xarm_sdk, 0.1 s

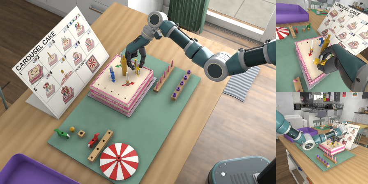R 584 -447 124, 0 38 -92, 100 -1 -1, 19, tips 15 30 125, 24 64 125, 6 63 125, -10 42 60, -22 40 55. Base. Camera 708 384 1143, -9 -56 -82, -99 16 0
arm.set_servo_cartesian([584.4, -447.4, 124.1, -179.7, -22.5, 89.5])
arm.set_gripper_position(169)
arm.move_thumb(14.6, 29.5, 124.5)
arm.move_index(23.8, 63.8, 125.5)
arm.move_middle(5.9, 63.5, 125.3)
arm.move_ring(-10.1, 42.4, 60.3)
arm.move_little(-21.8, 39.7, 54.9)
base.move(0.0, 0.0, 0.0)

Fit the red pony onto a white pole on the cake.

arm.set_servo_cartesian([583.8, -447.3, 149.8, -179.7, -22.5, 89.3])
arm.set_gripper_position(170)
arm.move_thumb(14.8, 29.6, 124.5)
arm.move_index(23.8, 63.8, 125.1)
arm.move_middle(5.8, 64.2, 125.4)
arm.move_ring(-10.2, 40.8, 64.1)
arm.move_little(-21.2, 39.1, 58.9)
base.move(0.1, 0.1, 0.0)
